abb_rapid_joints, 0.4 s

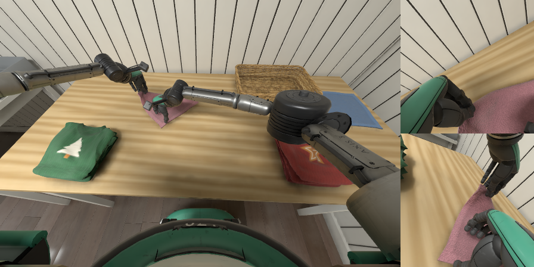R joints 78 2 -92 64 60 -39 33, 550 181 36, -3 15 -99, 76 65 8, 57, tips 15 11 124, 21 82 126, 4 83 125, -13 83 122, -28 85 109. L joints 96 49 -107 79 62 -39 56, 665 268 89, 9 -10 -99, -99 -10 -8, 0, tips 13 -44 124, 21 -49 125, 1 -53 127, -13 -47 122, -27 -49 110. Torso joints 258. Base. Head 0 49. Camera 124 0 500, 57 0 -82, 0 -100 0
T_ROB_R: MoveAbsJ [78.3,2.3,-92.4,64.4,60.5,-39.2,33.3], vmax, fine, tool0;
T_ROB_R: g_MoveTo 56.8;
T_ROB_R: Set_thumb [14.8,10.7,124.4];
T_ROB_R: Set_index [20.6,82.4,125.8];
T_ROB_R: Set_middle [3.6,82.5,125.3];
T_ROB_R: Set_ring [-12.9,82.9,121.6];
T_ROB_R: Set_little [-27.6,85.3,108.8];
T_ROB_L: MoveAbsJ [96.1,48.8,-107.3,79.3,61.9,-38.6,56.4], vmax, fine, tool0;
T_ROB_L: g_MoveTo 0.0;
T_ROB_L: Set_thumb [13.1,-44.0,124.5];
T_ROB_L: Set_index [20.7,-49.2,125.0];
T_ROB_L: Set_middle [0.6,-52.6,127.4];
T_ROB_L: Set_ring [-12.6,-46.6,122.0];
T_ROB_L: Set_little [-27.3,-49.1,109.5];
Set_torso [257.9];
Set_base [0.0,0.0,0.0];
Set_head [-0.1,48.7];

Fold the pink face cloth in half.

T_ROB_R: MoveAbsJ [76.9,1.7,-92.8,62.9,59.8,-38.0,32.9], vmax, fine, tool0;
T_ROB_R: g_MoveTo 57.2;
T_ROB_R: Set_thumb [14.5,10.3,124.9];
T_ROB_R: Set_index [20.5,82.7,125.8];
T_ROB_R: Set_middle [3.7,82.6,125.3];
T_ROB_R: Set_ring [-12.8,83.1,121.6];
T_ROB_R: Set_little [-27.6,85.6,108.7];
T_ROB_L: Set_thumb [20.0,-79.5,105.4];
T_ROB_L: Set_index [19.2,-31.3,115.9];
T_ROB_L: Set_middle [4.8,-37.6,119.1];
T_ROB_L: Set_ring [-12.6,-47.4,121.9];
T_ROB_L: Set_little [-27.1,-49.5,109.5];
Set_base [0.0,0.1,0.0];
Set_head [-0.1,48.6];
